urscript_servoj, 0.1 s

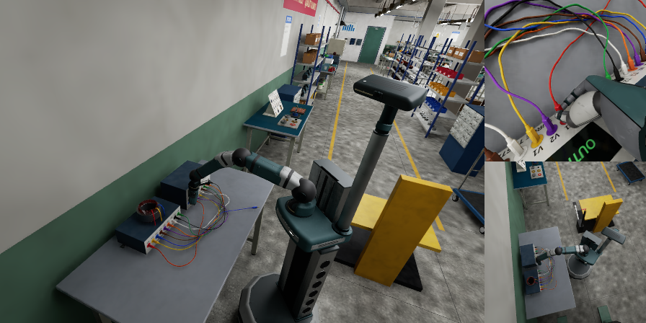R joints 46 71 62 37 -112, 488 -495 56, -15 -65 -75, 39 66 -64, 0, tips 17 38 123, 16 58 124, 7 45 63. Torso joints 747. Base. Camera 698 741 1108, -33 -79 -51, -94 34 8
servoj([0.8013, 1.2434, 1.0868, 0.6429, -1.9604])
rq_move(255)
set_thumb([0.017, 0.038, 0.123])
set_index([0.016, 0.058, 0.124])
set_middle([0.007, 0.045, 0.063])
set_torso([0.747])
set_base([0.000, 0.000, 0.0000])

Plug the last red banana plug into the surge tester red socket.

servoj([0.8021, 1.2680, 1.0368, 0.6657, -1.9619])
rq_move(254)
set_thumb([0.018, 0.064, 0.111])
set_index([0.022, 0.031, 0.111])
set_base([0.000, 0.000, -0.0001])
